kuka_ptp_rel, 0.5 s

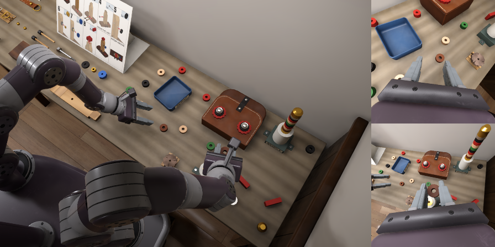R joints 50 0 23 126 82 39 45, 382 -357 283, 69 16 -71, 23 -97 1, 30. L joints -14 37 37 99 130 41 7, 458 -23 78, 37 -60 -71, -85 -52 0, 53. Torso joints 792. Base. Camera 99 -408 1104, 35 22 -91, 45 -89 -4

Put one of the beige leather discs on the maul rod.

R: PTP_REL {A1 -0.39, A2 -8.55, A3 5.61, A4 5.79, A5 3.71, A6 -0.53, A7 -4.92}
R: GRIP(0.0)
L: PTP_REL {A1 10.97, A2 7.47, A3 -7.16, A4 2.48, A5 3.21, A6 1.36, A7 -3.26}
SET_torso({t1 2.6})
